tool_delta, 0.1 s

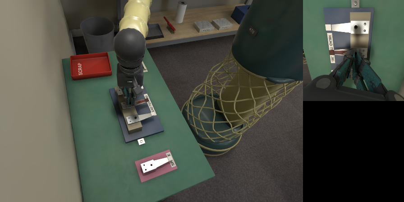R -22 532 388, 1 100 0, -100 1 -8, 6. Camera 605, 9 81 57, 99 -11 0

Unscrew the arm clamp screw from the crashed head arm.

R505507500499500450498
